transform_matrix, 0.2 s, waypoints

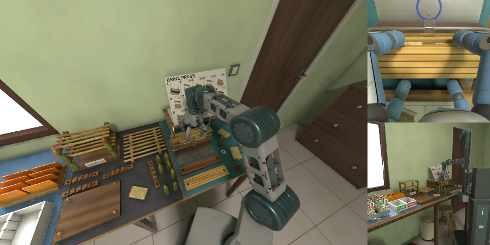R 473 357 147, 0 0 -100, -1 100 0, 96, tips 0 -57 157, 58 0 157, 0 57 157, -58 0 158. Base. Head 25 45. Camera 14 198 707, 64 30 -71, 42 -91 0
matrix: -1.000 -0.013 0.000 0.473 -0.013 1.000 0.003 0.357 0.000 0.003 -1.000 0.147; gripper: 0.096; thumb: 0.000 -0.057 0.157; index: 0.058 0.000 0.157; middle: 0.000 0.057 0.157; ring: -0.058 0.000 0.158
base: 0.000 0.000 0.000
head: 0.437 0.784

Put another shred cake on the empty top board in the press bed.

matrix: -1.000 -0.013 0.000 0.454 -0.013 1.000 0.002 0.337 0.000 0.002 -1.000 0.158; gripper: 0.095; ring: -0.057 0.000 0.158
